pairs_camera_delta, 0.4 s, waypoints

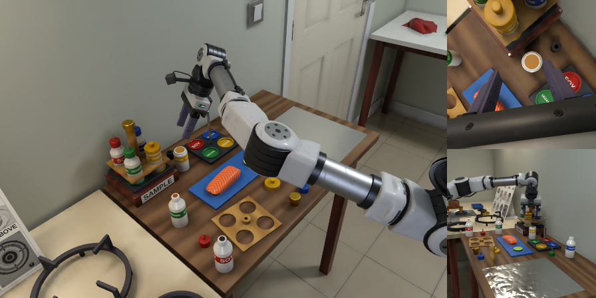R -117 -61 1021, -38 81 44, -32 -57 76, 60. Base. Camera 735, -5 -79 -62

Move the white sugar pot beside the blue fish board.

position x=+5 y=+24 z=+44 rotation rx=+0.8 ry=+1.4 rz=-0.3
